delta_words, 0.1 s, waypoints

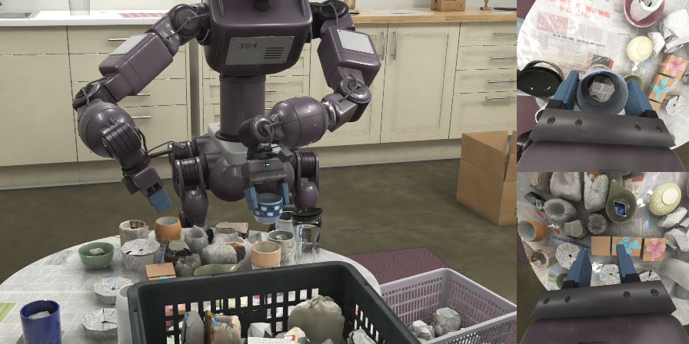R -230 539 1432, 42 89 19, 41 -1 -91, 41. L 29 546 1444, 18 89 -41, -92 -1 -40, 71. Camera 769, 0 31 95, 100 -1 0

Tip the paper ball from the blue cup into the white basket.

R right 0 tipaway 0 L right 48 up 38 away 30 tipaway 1 ccw 13 tipleft 2 close 10
